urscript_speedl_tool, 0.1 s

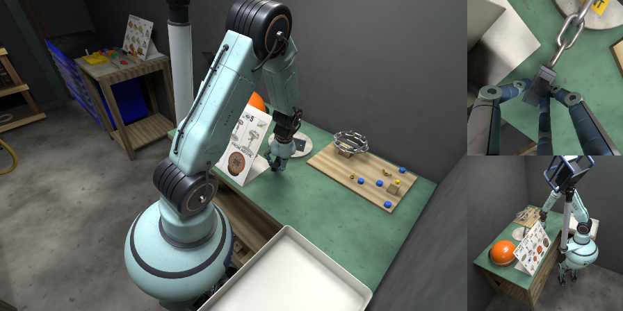R 179 673 694, 4 100 9, 90 1 -44, 15, tips 0 -34 147, 4 3 147, -6 3 146. Base. Camera 738, -1 66 75, 100 1 0

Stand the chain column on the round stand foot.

speedl(in_tool([0.036, 0.025, -0.083, 0.01, 0.06, -0.04]), a=5)
rq_move(229)
set_thumb([0.000, 0.000, 0.000])
set_index([0.000, 0.000, 0.000])
set_middle([0.000, 0.000, 0.000])
set_base([0.000, 0.000, 0.00])
